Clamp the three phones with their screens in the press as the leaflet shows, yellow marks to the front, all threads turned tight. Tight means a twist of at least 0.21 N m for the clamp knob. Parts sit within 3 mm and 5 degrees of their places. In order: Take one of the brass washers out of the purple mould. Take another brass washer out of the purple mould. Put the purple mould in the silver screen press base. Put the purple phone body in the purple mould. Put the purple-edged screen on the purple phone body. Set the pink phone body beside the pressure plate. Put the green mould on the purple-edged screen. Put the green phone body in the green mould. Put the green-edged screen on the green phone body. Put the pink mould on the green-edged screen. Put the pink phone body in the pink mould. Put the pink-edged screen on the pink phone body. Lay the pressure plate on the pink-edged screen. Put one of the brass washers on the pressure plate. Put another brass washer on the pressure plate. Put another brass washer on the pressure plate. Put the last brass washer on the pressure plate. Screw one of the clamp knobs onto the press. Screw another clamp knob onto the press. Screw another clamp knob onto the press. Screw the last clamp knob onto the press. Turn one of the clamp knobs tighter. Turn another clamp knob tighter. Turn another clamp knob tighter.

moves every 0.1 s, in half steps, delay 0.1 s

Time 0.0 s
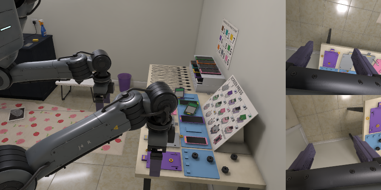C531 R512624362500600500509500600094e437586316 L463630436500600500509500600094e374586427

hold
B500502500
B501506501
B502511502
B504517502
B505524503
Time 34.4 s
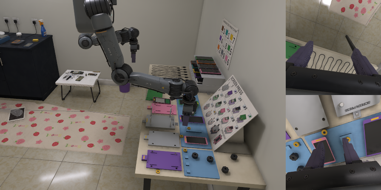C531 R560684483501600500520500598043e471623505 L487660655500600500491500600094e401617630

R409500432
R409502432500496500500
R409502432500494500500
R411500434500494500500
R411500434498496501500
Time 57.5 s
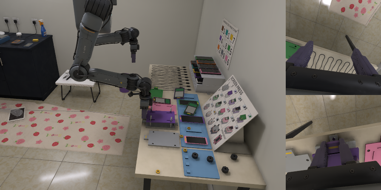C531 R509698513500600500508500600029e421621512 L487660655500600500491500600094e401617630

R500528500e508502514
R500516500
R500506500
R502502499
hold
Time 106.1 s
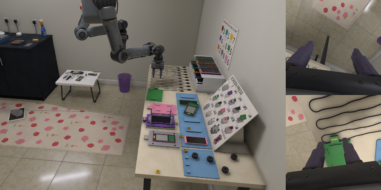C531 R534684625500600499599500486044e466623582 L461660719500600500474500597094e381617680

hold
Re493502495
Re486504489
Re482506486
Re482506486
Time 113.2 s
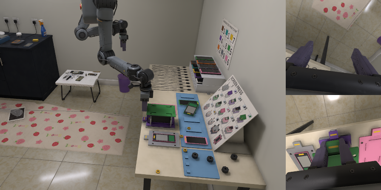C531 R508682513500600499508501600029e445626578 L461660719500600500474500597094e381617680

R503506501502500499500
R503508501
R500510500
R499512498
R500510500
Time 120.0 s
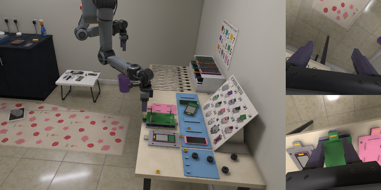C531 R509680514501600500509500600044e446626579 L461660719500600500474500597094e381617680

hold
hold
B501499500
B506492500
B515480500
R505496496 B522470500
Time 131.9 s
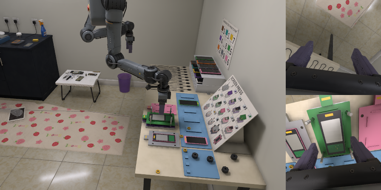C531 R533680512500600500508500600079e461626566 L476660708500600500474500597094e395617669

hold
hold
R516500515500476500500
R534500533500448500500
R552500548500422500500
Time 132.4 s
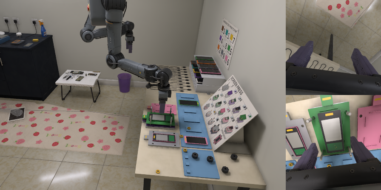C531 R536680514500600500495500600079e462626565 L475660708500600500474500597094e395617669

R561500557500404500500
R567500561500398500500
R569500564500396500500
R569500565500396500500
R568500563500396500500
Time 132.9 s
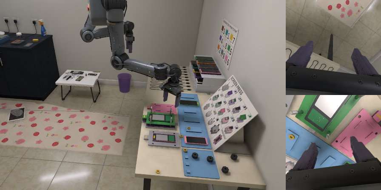C531 R553680530500600499417500556079e473625562 L476660708500600500474500597094e395617669

R568500563502396499500
R568500563502396499500
R568498563500398500500
R568500563500398500500
R568502563502396499500
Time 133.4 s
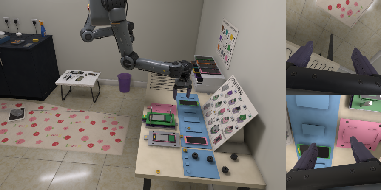C531 R570680546500600499405500470079e486623559 L476660708500600500474500597094e395617669

R566502564502396499500
R567506565500398500500
R565514562500404500500
R547526542502430499500
R527534523502458499500
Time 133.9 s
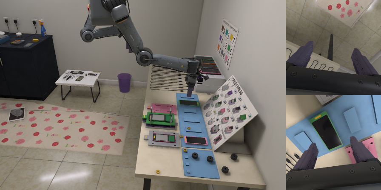C531 R588682563500600499472499404079e509612550 L476660708500600500474500597094e395617669

R510524511502480499500
hold
hold
R500502500500502500500
hold
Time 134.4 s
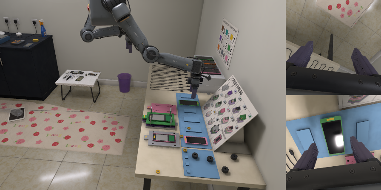C531 R592686566500600500492500400079e514608548 L476660708500600500474500597094e395617669

R500500500
R500500500500504500500
R500500500500524500500
R500500500500548500500
R500500500500574500500e475522521
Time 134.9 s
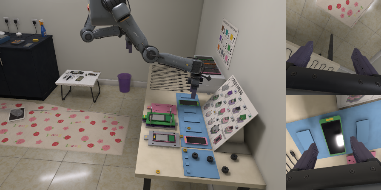C531 R592686566500600500479500402079e513609549 L476660708500600500474500597094e395617669

R498500501500594500500
R496502502500600500500
R500500500499602498500
R502500499499602498500
R500500500500602500500
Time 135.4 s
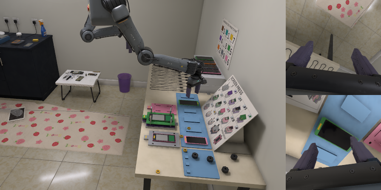C531 R592686566500600500410500456079e506615556 L476660708500600500474500597094e395617669

R500500500500602500500
R500500500500602500500
R500500500500600500500
R500500500500600500500
R500500500498600501500
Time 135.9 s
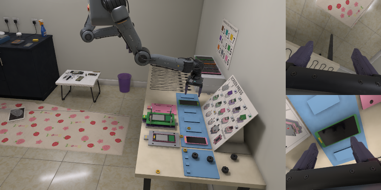C531 R592686566500600500414500550079e503617561 L476660708500600500474500597094e395617669

R500500500498602501500
R501500502499602498500
R500500500499602498500
R500500500500602500500
R500498500500600500500e517488525
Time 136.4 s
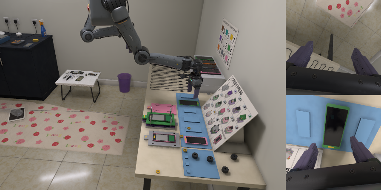C531 R592687566500600500494500600079e503616566 L476660708500600500474500597094e395617669

R502498499500600500500
R501500502500602500500
R500502500498602501500
R500500500498602501500
R500498500500600500500
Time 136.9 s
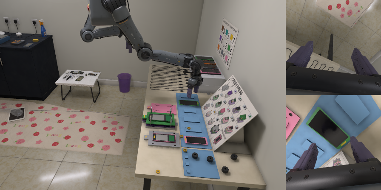C531 R592686566500600500579500561079e509612574 L476660708500600500474500597094e395617669

R500500500500600500500
R500500500500602500500
R500498500500602500500
R500500500500600500500
R500500500500600500500
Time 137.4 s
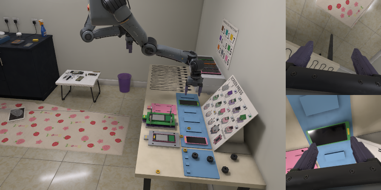C531 R592686566501600500595499468079e516605581 L476660708500600500474500597094e395617669

R500500500498602501500
R500500500500602500500e519478513
R500498500500600500500
R499500498500596500500
R501500502500580500500
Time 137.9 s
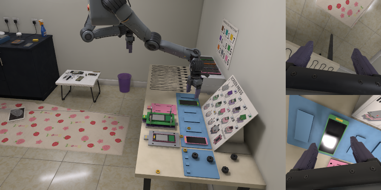C531 R592686566500600500528500404079e521598586 L476660708500600500474500597094e395617669

R501500502500558500500
R500500500500532500500
hold
hold
R493520499
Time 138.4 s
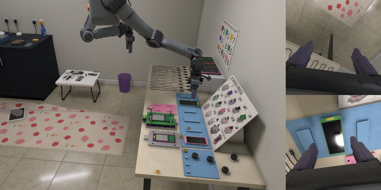C531 R592686566500600500491500400079e522596587 L476660708500600500474500597094e395617669

R487540500
R480554501
R485556501
R491550500
R497538499
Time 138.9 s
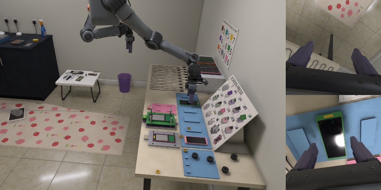C531 R588698566500600500491500400079e521599584 L476660708500600500474500597094e395617669

R500526500500500500500
R500516500
R500508500
hold
hold
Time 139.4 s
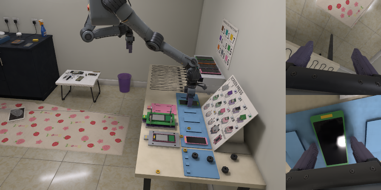C531 R588704566500600500492500400079e522599581 L476660708500600500474500597094e395617669

hold
R501500502500500500479
hold
R500500500
hold
hold
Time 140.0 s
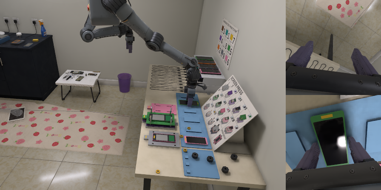C531 R588704566500600500492500400064e522599581 L476660708500600500474500597094e395617669

hold
R500492500
R500480500
R500456500500498500500e484508526
R499430498500496500500
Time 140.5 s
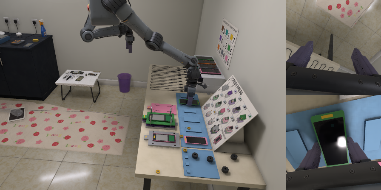C531 R588699566500600500492500400064e520600584 L476660708500600500474500597094e395617669

R487416486498480501500
R469418468499452503500
R459440460501436502500
R461470461501436502500e477524489
R467488463498440501500e499496512
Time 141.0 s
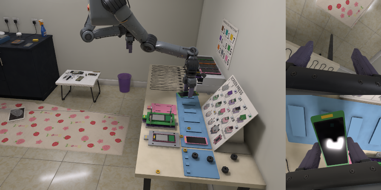C531 R581681559501600500534500406064e512605587 L475661708500600500474500597094e395617669

R467494463498440501500e511476532
R459496460501430502500e510478531
R448500452499418503500e505486520
R444500445499412503500e503492512
R444500443499406503500e503494505
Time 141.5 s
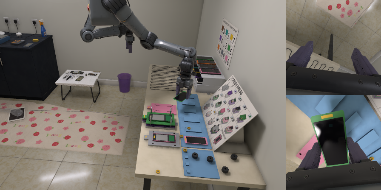C531 R568680547500600500587500450064e514601594 L476660708500600500474500597094e395617669

R443500441498404501500e504496500
R442500439500402500500e507496497
R440500440500400500500e509498491
R442498439498400501500e510498484
R442498439499400503500e513498481
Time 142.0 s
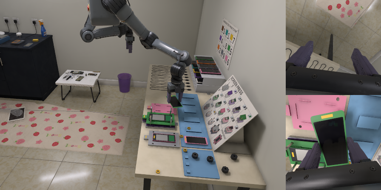C531 R552680530501600500592499540064e515601592 L476660708500600500474500597094e395617669

R443500441499402503500e523490478
R443502441500402500500e533482477
R443506441500402500500e539476470
R448518447499414503500e533482466
R461536461499434503500e521492470
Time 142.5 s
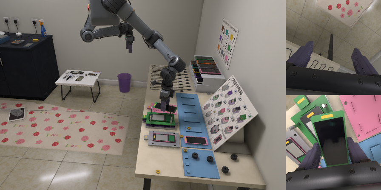C531 R537682514500600500527500596064e523597584 L476660708500600500474500597094e395617669

R476550478500460500500e507502477
R492550493500482500500e495510489
R499538498e492510497
hold
R500502500
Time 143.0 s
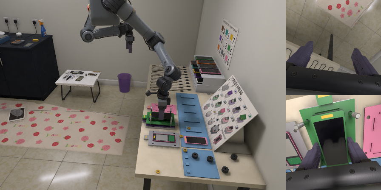C531 R534693511500600500508500600064e524598581 L476660708500600500474500597094e395617669

hold
hold
R500506500
R500512500498500501500
R497512499
R498508501
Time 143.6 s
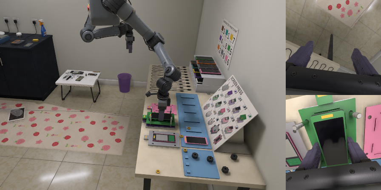C531 R534694512499600499508501600064e523599581 L476660708500600500474500597094e395617669

R500504500
hold
hold
R500500500500502500510
R500500500500502500508
R502500499500500500500
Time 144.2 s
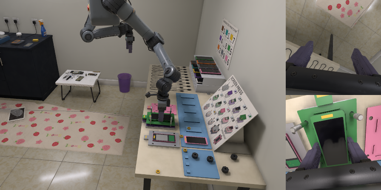C531 R533695512500600499509501600064e523599581 L476660708500600500474500597094e395617669

hold
hold
hold
R498494501
R498478501
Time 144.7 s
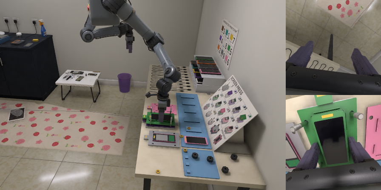C531 R534695511500600499509501600072e523599581 L476660708500600500474500597094e395617669

R500460500
R502444499
R502442499e520474506
R500450500e530464501
R500466500502500499500e526470499
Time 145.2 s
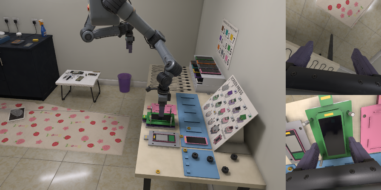C531 R534683512500600499508501600072e527593583 L476660708500600500474500597094e395617669

Re513486498
R500498500
hold
hold
R500500500 B499497500
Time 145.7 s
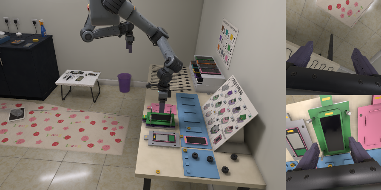C531 R534680512500600500508500600072e529591582 L476660708500600500474500597094e395617669

B496489500
B492478500
B488467500
B484457500
B482449500
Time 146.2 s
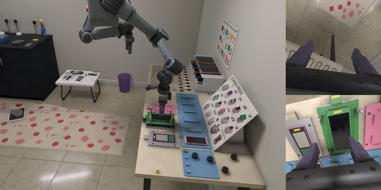C531 R533680500500600500509500600072e528591568 L475660697500600500474500597094e394617654

B480444500
B478441500
B478440500
B479442500
B481446500
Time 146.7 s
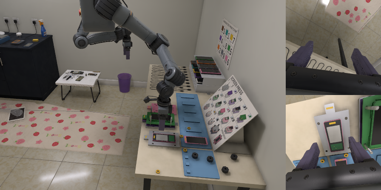C531 R530680466500600500509500600072e525591533 L472660663500600500474500597094e391617621

B483452500
B486460500
B489470500
B493482500
B497493500
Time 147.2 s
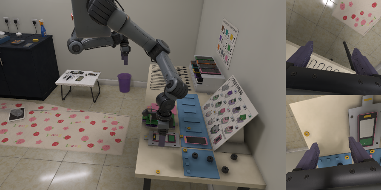C531 R528679442500600500509500600072e523591512 L470661639500600500474500597094e389617600

hold
hold
hold
hold
hold
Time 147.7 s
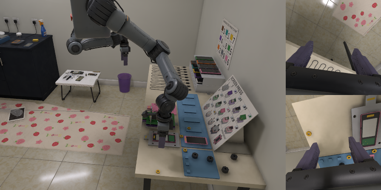C531 R528680442500600500509500600072e523591513 L470660639500600500474500597094e389617600

hold
R500476500500500500472e515480499
R500452500e531456500
R502444499e535448499
R500452500e530452497
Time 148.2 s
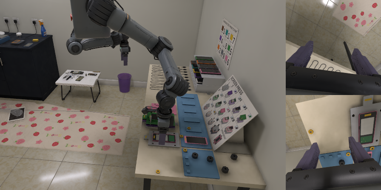C531 R528671442501600500508500600072e528584512 L470660639500600500474500597094e389617600

R498472501e519470498
hold
hold
hold
hold
hold
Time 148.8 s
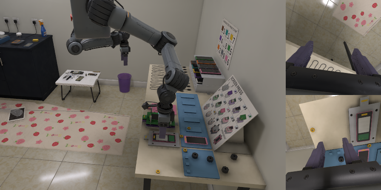C531 R528668442500600500508500600044e530580512 L470660639500600500474500597094e389617600

hold
R498502496
R498504492497502499500
R496506487495502498500e490514503
R494508483493502499500e486522502
R492512475491504500500e483526502
R492512470490506498500e482528500
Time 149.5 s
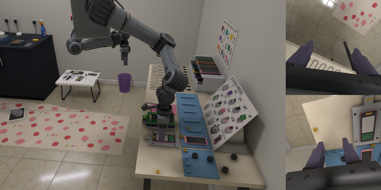C531 R527669439501600496510504599044e528584512 L470660639500600500474500597094e389617600

R490510465488506499500e479532501
R489508459487508500500e474538501
R490504456485508501500e468542502
R492498451482508500500e463544502
R492494451480510501500e459546502
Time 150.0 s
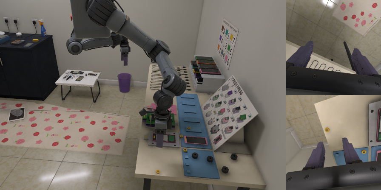C531 R524671428500599483517517597044e520594512 L470660639500600500474500597094e389617600

R494492452479510501500e454548502
R499492456479510501500e449550500
R503494461479508499500e444550498
R505496469481508498500e437550499
R507500479481506498500e430548498
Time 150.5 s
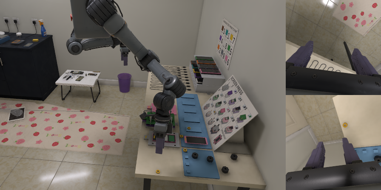C531 R524669416497594466525533591044e509605512 L470660639500600500474500597094e389617600

R510508489483504497500e424546499
R509516500485504496500e420544499
R506522508488502494500e414542497
R499526507492494493500e408538493
R489526496495484494500e403534487
